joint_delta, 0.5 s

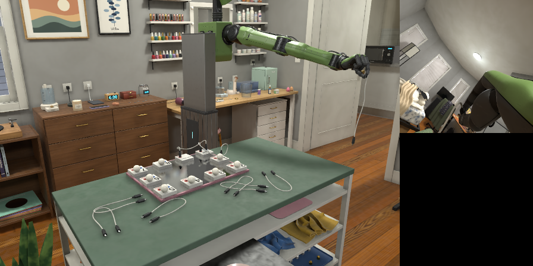R joints -18 80 30 -59 102, 81 -954 1241, -47 -65 -59, -20 -57 79, 1, tips 14 35 124, 16 58 125, 6 44 66, -10 42 58. Torso joints 875. Base. Camera -1353 -1621 1415, 58 76 -29, 79 -61 -2

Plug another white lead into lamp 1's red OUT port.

R499500496504502499t501506498i501495499m500500499r500500500 B500500448
